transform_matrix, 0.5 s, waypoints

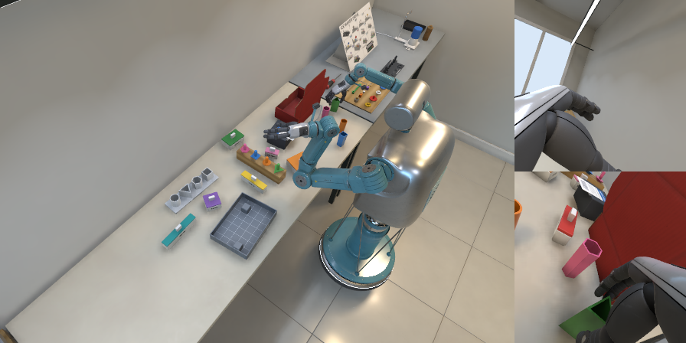R 539 -330 68, 0 0 -100, 62 79 0, 52, tips 15 13 124, 21 80 125, 4 80 125. L 477 378 425, 90 31 -31, 17 -90 -40, 96, tips 15 12 123, 21 -106 124, 4 -106 125. Base. Camera -59 1167 1381, 37 -49 -79, -77 -64 3
right matrix: -0.786 0.619 -0.002 0.539 0.619 0.786 -0.003 -0.330 0.000 -0.003 -1.000 0.068; gripper: 0.052; thumb: 0.015 0.013 0.124; index: 0.021 0.080 0.125; middle: 0.004 0.080 0.125
left matrix: 0.406 0.171 0.898 0.477 -0.304 -0.901 0.309 0.378 0.862 -0.398 -0.314 0.425; gripper: 0.096; thumb: 0.015 0.012 0.123; index: 0.021 -0.106 0.124; middle: 0.004 -0.106 0.125
base: 0.000 0.000 0.000

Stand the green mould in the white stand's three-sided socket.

right matrix: -0.786 0.619 -0.001 0.539 0.619 0.786 -0.003 -0.330 -0.001 -0.003 -1.000 0.069; gripper: 0.037; thumb: 0.015 0.021 0.124; index: 0.021 0.072 0.125; middle: 0.004 0.072 0.125
left matrix: 0.406 0.170 0.898 0.477 -0.304 -0.901 0.308 0.378 0.862 -0.398 -0.314 0.425
